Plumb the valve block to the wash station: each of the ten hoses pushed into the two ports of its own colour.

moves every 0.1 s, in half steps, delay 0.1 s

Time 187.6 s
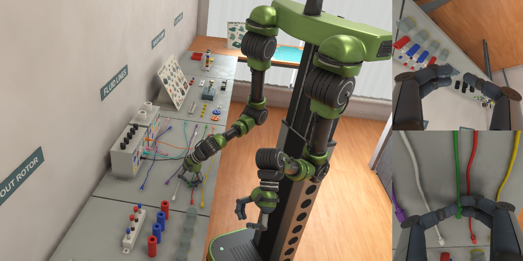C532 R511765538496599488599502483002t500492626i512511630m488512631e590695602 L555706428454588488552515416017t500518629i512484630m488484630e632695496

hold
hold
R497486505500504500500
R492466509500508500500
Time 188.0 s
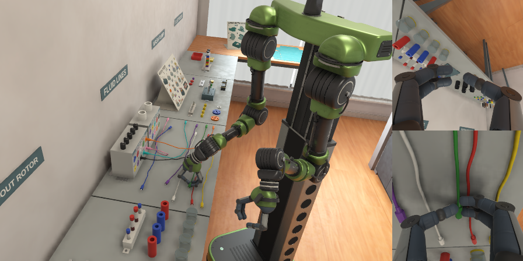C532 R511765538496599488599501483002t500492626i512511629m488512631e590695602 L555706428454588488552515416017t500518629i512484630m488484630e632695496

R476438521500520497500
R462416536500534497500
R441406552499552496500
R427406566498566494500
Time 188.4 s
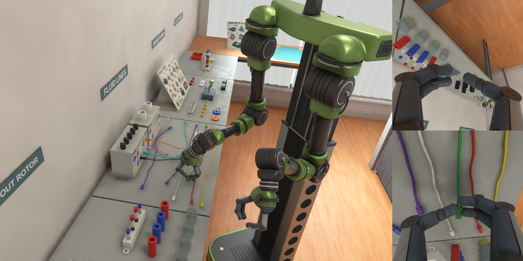C532 R507756541496599488596500472002t500492626i512511629m488512631e590695601 L555706429454588488552515416017t500518629i512484630m488484630e632695496

R416420574498576491500
R414436581498580491500
R414454584497582492500
R413466587497582492500
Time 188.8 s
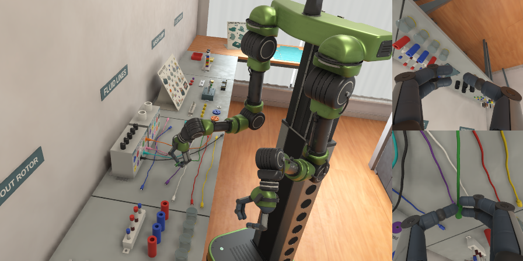C532 R495745551496599488581496441002t500492626i512511629m488512631e585696593 L555706428454588488552515416017t500518629i512484630m488484630e632695496

R416478590495584494500
R417484592495584494500
R419490590495584497500
R419494588495582497500
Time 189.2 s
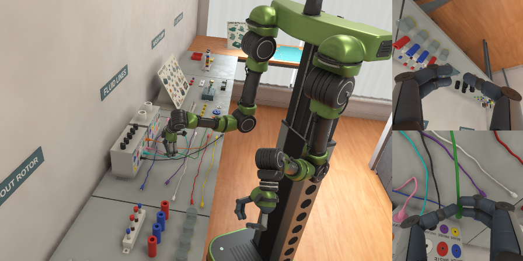C532 R480740566494599487542491410002t500492626i512511629m488512631e573697587 L555706428454588488552515416017t500518629i512484630m488484630e632695496

R423496577495576497500
R429498564496568498500
R436500545496554498500
R447500530497538500500
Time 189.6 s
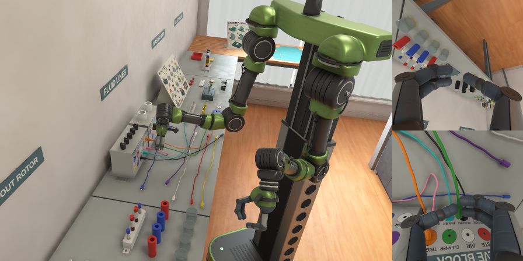C532 R468740578491599487502487401002t500492626i512511629m488512631e559695584 L555706429454588488552515416017t500518629i512484630m488484630e632695496

R464500516498522501500
hold
hold
hold
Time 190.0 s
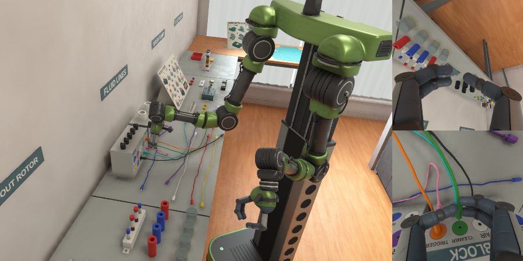C532 R462740581489599487490486402001t500492626i512511629m488512631e551693584 L555706429454588488552515416017t500518629i512484630m488484630e632695496

hold
hold
R487498500
R477496500
R468496502
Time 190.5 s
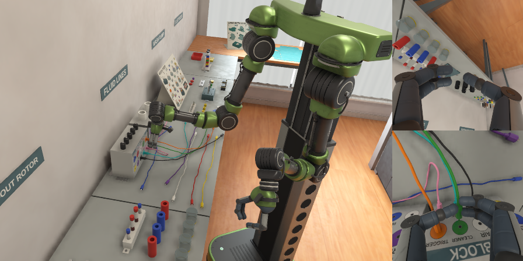C532 R461740581488599487489486402001t500492626i512511629m488512631e551693584 L555706429454588488552515416017t500518629i512484630m488484630e632695496

R470498504
R473498504
R477498506499502498500
R474498506500502497500
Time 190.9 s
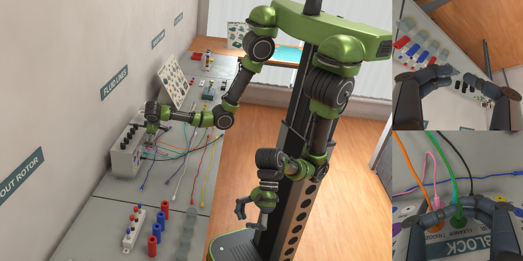C532 R456740581489599487490486402001t500492626i512511629m488512631e546692583 L555706429454588488552515416017t500518629i512484630m488484630e632695496

R469496506499502496500
R464496506499502496500
R459496507499502496500
R465496505
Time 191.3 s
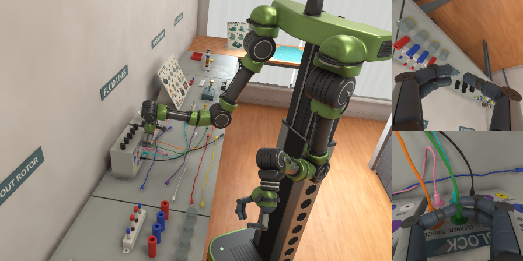C532 R454740582491599487488486402001t500492626i512510629m488512631e541690583 L556706428454588488552515416017t500518629i512484630m488484630e632695496

R470496504
R480496503501500504500
R491496502501500507500
R500498500501498507500
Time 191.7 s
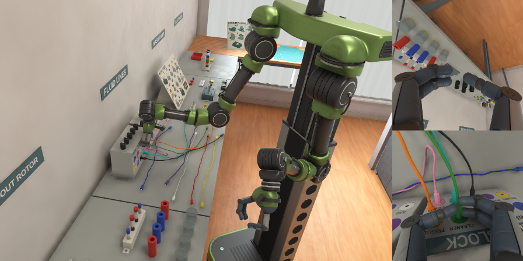C532 R453740582493599487488486402001t500492626i512510629m488512631e539689583 L556706428454588488552516416017t500518629i512484630m488484630e632695496

R504498499
R504498499
R504498499500500503500
hold
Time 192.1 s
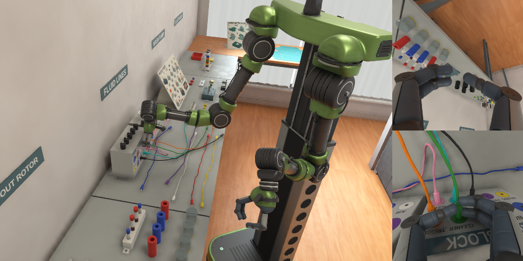C532 R453740582490599487489486402001t500492626i512510629m488512631e542690583 L555706429454588488552515416017t500518629i512484630m488484630e631695496

hold
hold
hold
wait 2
Rt500513491i500489493m500486491
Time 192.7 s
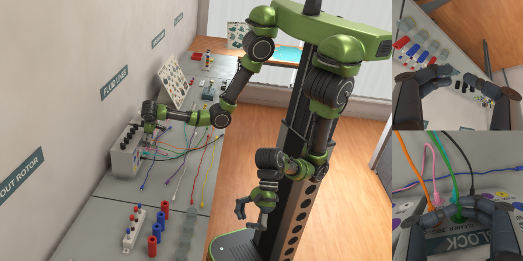C532 R454740582489599487489486402001t500492626i512510629m488512631e543691583 L555706429454588488552515416017t500518629i512484630m488484630e632695496

Rt500501499i500498499m500496497
Rt500491503i500506501m500504499
Rt500490504i500507502m500505500
Rt500490504i500508502m500505500
Rt500495502i500503501
